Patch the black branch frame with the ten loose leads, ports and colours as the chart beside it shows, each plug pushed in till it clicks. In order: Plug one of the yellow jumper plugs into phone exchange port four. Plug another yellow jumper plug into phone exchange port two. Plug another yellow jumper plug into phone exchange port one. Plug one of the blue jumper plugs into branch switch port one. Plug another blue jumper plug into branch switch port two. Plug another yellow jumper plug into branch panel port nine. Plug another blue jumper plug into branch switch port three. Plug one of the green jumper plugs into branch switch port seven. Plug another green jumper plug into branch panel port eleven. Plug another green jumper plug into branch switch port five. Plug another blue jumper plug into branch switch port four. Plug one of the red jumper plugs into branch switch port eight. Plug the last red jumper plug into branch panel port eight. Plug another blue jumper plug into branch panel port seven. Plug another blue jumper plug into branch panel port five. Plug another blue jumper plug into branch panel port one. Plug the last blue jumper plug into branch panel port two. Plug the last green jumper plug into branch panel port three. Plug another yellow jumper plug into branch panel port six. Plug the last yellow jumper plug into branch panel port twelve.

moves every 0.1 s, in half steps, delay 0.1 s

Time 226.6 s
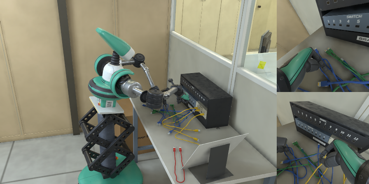C524 R579718688480591537587499550000t515538625i517551626m506544574r490540566l479539559e528660584 L558747733531595495473503404000t510438617i522474613m506448569r490457556l478458551e502664777

R461572544509468504500t500505498i500495498m500500499
R468558532507480503500i501494498m500500497r500500498l500500498
R480538520504490502500t501505498i501494498r500500497
R489522510502496501500m500500497l500500497 Li502510491
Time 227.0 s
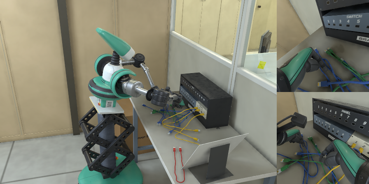C524 R571733698468587537572497569000t515540624i517551625m506544573r490540566l479539559e536662591 L558747733530595495473503404000t510438617i522474613m506448569r490457556l478458551e502664777

R494510504t501505499m500500497r500500497
Rm500500497l500501498 Li502510492
R500500500r499501498 Li502509493
hold
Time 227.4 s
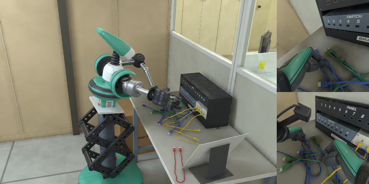C524 R569736699467587537571497570000t515540625i517551625m506544569r490540562l478540556e537663592 L558747733531595495473503404000t510438617i521474613m506448569r490457556l478458551e502664777

Ri501496498 Li503512490
Rt501504498
R499498502t500504498
Ri500496499
R499500502
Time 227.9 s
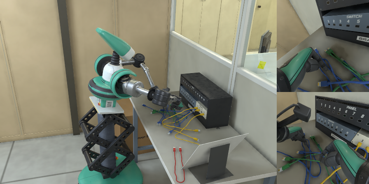C524 R569736699467587537571497570000t515540624i517551625m506544568r490541561l478540555e537663592 L558747733531595495473503404000t509438617i521473614m506448569r490457556l478458551e502664777

hold
hold
Ri501496499
hold
Rt501503499
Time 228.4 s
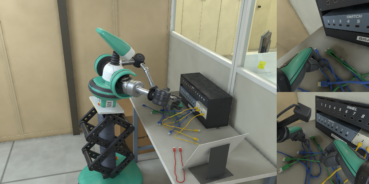C524 R569736700467587537571497570000t515540624i517551626m506544568r490541561l478540555e537663592 L558747733531595495473503404000t510438617i521474613m506448569r490457556l478458551e502664777

hold
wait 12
Ri500498499
hold
Li502510491
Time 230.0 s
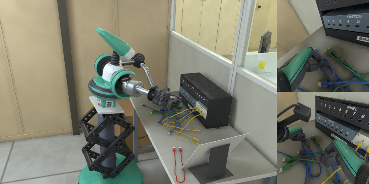C524 R569736700467587537571497570000t515539624i517551625m506544568r490541561l478540555e537663592 L558747733531595495473503404000t510438617i522474613m506448569r490457556l478458551e502664777

Ri501497499
Ri501497499 Li502510492
Li502508493
R497502501 Li502509492
R496510505 Li503511491
R492522507 Li502509493
R488536512
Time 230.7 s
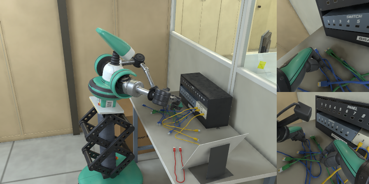C524 R569737700467587537571497570000t515539624i517551625m506544568r490541561l478540555e538663593 L558747733531595495473503404000t510438617i522475612m506448569r490457556l478458551e502664777

R485542513 Li503512490
R488536512e509518513
R492524507
R497512503t500503499
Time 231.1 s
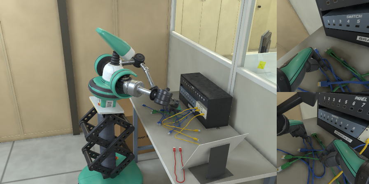C524 R566745703466587537571497570000t515539624i517551625m506544568r490541561l478540555e540665596 L558747733530595495473503404000t510438617i521473614m506448569r490457556l478458551e502663777

R497504501501500498500
R500500500
hold
hold
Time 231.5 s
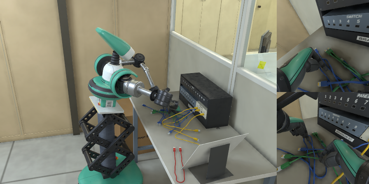C524 R566746703467587538571497570000t515539624i517551625m506544568r490541561l478540555e541666596 L558747733531595495473503404000t510438617i521474613m506448569r490457556l478458551e502663777

hold
R500502500
R500504500
R500506500
R500506500
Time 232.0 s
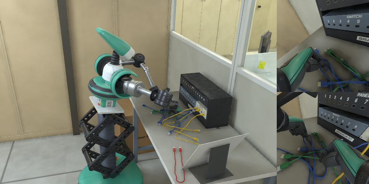C524 R566747703467587538571496570000t515539624i517551625m506544568r490541561l478540555e541666597 L558747733531595495473503404000t510438617i522474613m506448569r490457556l478458551e502663777

R498506499t501505498i501495498
R498506499t501508497i501491497m500500498r500501498l501500498
R498508499m500500497r500501497l501501498
R499508502t501508498m500500497l501501498
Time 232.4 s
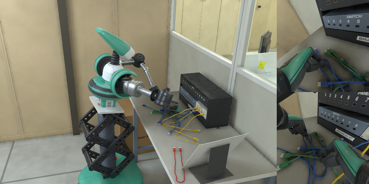C524 R566748703467587538571496570000t515540623i518550625m506544567r490541560l478540554e541667597 L558747733531595495473503404000t510438617i522474613m506448569r490457556l478458551e502663777

R500508500m500500497r500501497l500501498
R500506500i501491497m500501498l500500498
R500498500t501509498m500501498r500501498l500500498
hold
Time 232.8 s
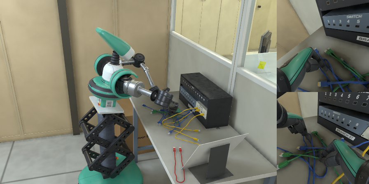C524 R566749703467587538571496570000t515540624i517550625m506544564r490542557l478541552e541667597 L558747733531595495473503404000t510438617i522474613m506448569r490457556l478458551e502663777

hold
Rt501510497i501491497 Li502510491
hold
Ri502490496 Li502510492
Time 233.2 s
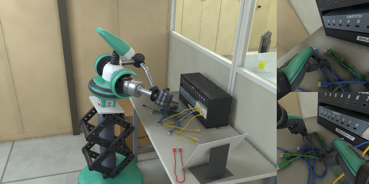C524 R566749703467587538571496570000t515540625i517550625m506545563r490543556l478541551e541667597 L558747733531595495473503404000t510438617i522475612m506448569r490457556l478458551e502663777

Li502508493
Rt501511497i502490496 Li502509492
L499498508
R498502499 L495496520i502509493
Rt501512496 L493494541
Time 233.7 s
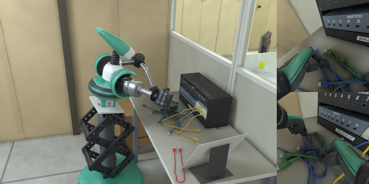C524 R566749703467587538571496570000t514539625i518548625m506545563r490543556l478541551e541667597 L558747733531595495473503404000t510438617i522476611m506448569r490457556l478458551e502663777

Ri501490496 L488492560
L485490572i503512490
L483490576
L485488577
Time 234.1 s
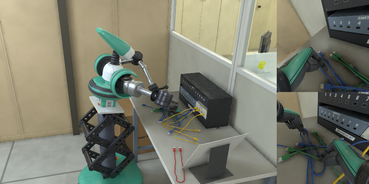C524 R566749703467587538571496570000t514539625i517548625m506545563r490543556l478541551e541667597 L556746744531595494473503404000t510438617i521473614m506448569r490457556l478458551e496660785

L485490577
L485490577
L483492578
L484492580
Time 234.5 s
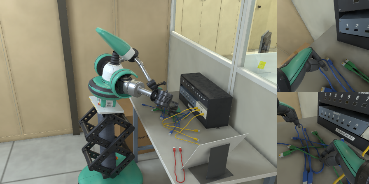C524 R566749703467587538571496570000t514539625i517548625m506545563r490543556l478541551e541667597 L553744760530595494473503404000t510438617i521474613m506448569r490457556l478458551e487657796

L482496584
L481500586
L479502585
L479502585e431512537
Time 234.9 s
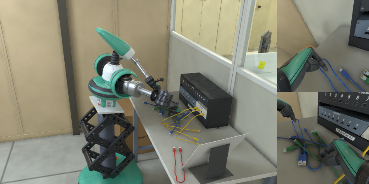C524 R566749703467587538571496570000t514539625i517548625m506545563r490543556l478541551e541667597 L549743777530595494473503404000t510438617i522474613m506448569r490457556l478458551e475655805

L479502585e428522533
L479504585e428526529
L482500580e436516521
L483504562
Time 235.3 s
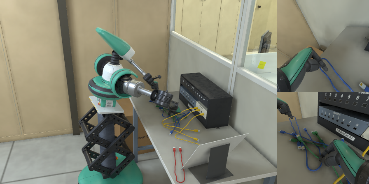C524 R566749703467587538571496570000t514539625i517548625m506545563r490543556l478541551e541667597 L545744794530595494473503404000t510438617i522474613m506448569r490457556l478458551e460658812

L491500544
L496500523
hold
hold
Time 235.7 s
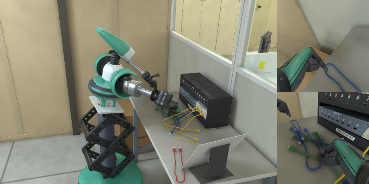C524 R566749703467587538571496570000t514539625i517548625m506545563r490543556l478541551e541667597 L543744804530595494473503404000t510438617i522474613m506448569r490457556l478458551e453659814

Lt505519508i495475513m500504500r500501501l501501501
Lt504520507i496474513m500506502r500502504l501502504
Li497476512m500506503r500502506l501502506
Lm500505502r500501506l500501506
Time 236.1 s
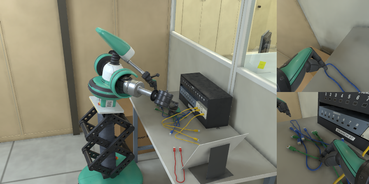C524 R566749703467587538571496570000t514539625i517548625m506545563r490543556l478541551e541667597 L543744804530595495473503404000t509445620i520466618m506451570r490458558l479459552e453659814

L501500498t505509502i500488504m500503502r500501505
Lt504508503i500490504l500500502
L501500498t504506502i500492503r500500502
Lt504503501i501494502r500499500
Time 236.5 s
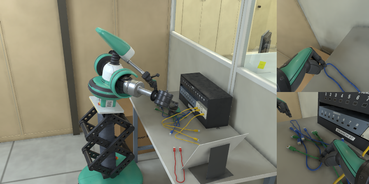C524 R566749703467587538571496570000t514539625i517548625m506545563r490543556l478541551e541667597 L543744804530595494473503404000t508452621i519457623m506456573r490460564l478461558e453659814

Lt504504501i501493502
Lt504503501i501495502m500500499r500500499
Lt503502501i501495502m501500498r500500498l501500498
Li501496502m501500497r500500497
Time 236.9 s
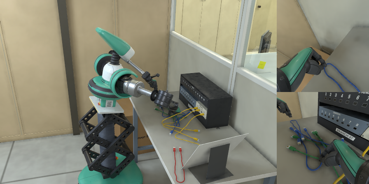C524 R566749703467587538571496570000t514539625i517548625m506545563r490543556l478541551e541667597 L543744804530595495473503404000t509452620i520456623m506457573r490459564l478461559e453659814

Lm500500497l500500498
Ll500499498
Lt503503501i501496501m500500498r500499499
Lt502503501m500500499
Lm500500501
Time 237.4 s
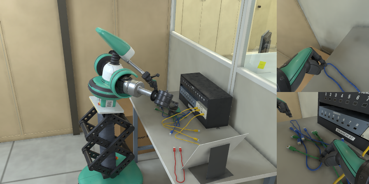C524 R566749703467587538571496570000t514539625i517548625m506545563r490543556l478541551e541667597 L543744804530595494473503404000t509452620i521455624m506456569r490459561l479460555e453659814

Lm500500501
Lm500499500
Lm500500499
Lm500500499
Li501495502
hold
Lr500500499
hold
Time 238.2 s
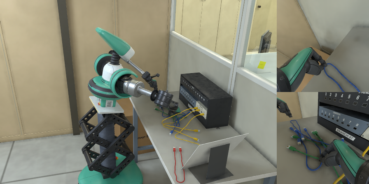C524 R566749703467587538571496570000t514539625i517548625m506545563r490543556l478541551e541667597 L543744804530595494473503404000t509453620i521455624m506456568r490459561l479460555e453659814

hold
hold
hold
hold
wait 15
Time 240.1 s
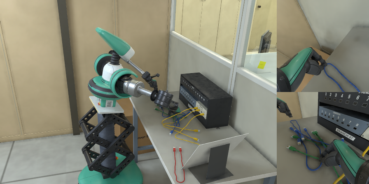C524 R566749703467587538571496570000t514539625i517548625m506545563r490543556l478541551e541667597 L543744804530595494473503404000t509453620i521454624m506456568r490459560l479460555e453659814

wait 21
Lt502501501
hold
hold
Lt502502501
Li500497501r500500501
Lm500500501l500501501
hold
hold
hold
Lr500500501
hold
hold
hold
hold
hold
hold
hold
hold
hold
hold
hold
hold
hold
hold
Lt501503500i501497501
hold
Lt501502500i501498500
Lr500500499
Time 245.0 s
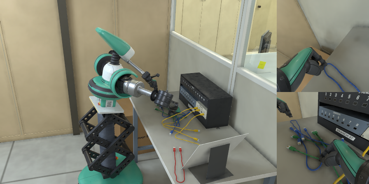C524 R566749703467587538571496570000t515539625i517548625m506545563r490543556l478541551e541667597 L543744804530595494473503404000t509454620i521453625m506456569r490459562l478461556e453659814

Lm500500499l501499499
hold
hold
Lr500500499
hold
Lt502500501
hold
hold
hold
Lt502500500
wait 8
Li500497501
hold
hold
hold
hold
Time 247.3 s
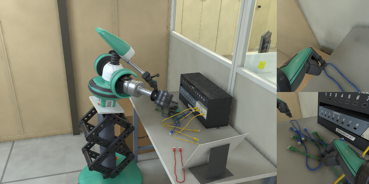C524 R566749703467587538571496570000t515539625i517548625m506545563r490543556l478541551e541667597 L543744804530595494473503404000t509454621i521454624m506456568r490459561l479460555e453659814

hold
hold
hold
Li501497501
hold
hold
hold
hold
hold
Li500497501
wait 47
R500492500 L500490500i501497501
R503480499t501507498i501496499m500500502r500500502l500500501 L501480498t501505501i501495502m500500501r500500501l500500501
R505460498500502500500t501497499i499511502m500500506r500497503l501499503 L501468494499504497500t501514502i500486504m500500503r500500502l500501502
R510440498498506499500t501489499i498516501m500497509r500498505l501498507 L501462487499510497500t501520502i499479504m500500505r499499503l500501504
